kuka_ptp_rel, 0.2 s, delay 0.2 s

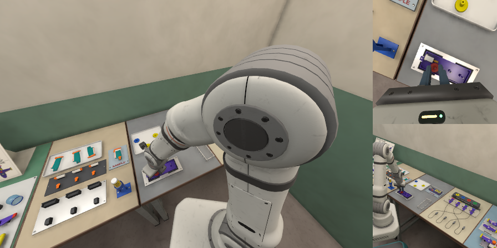R joints -59 11 139 0 15 -1, 260 339 851, 14 24 -96, 87 -50 0, 17. Torso joints 408. Base. Camera 4 159 1442, 71 8 -70, 11 -99 0

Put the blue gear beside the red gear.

PTP_REL {A1 1.89, A2 3.35, A3 -8.89, A4 1.83, A5 5.52, A6 -4.46}
GRIP(23.9)
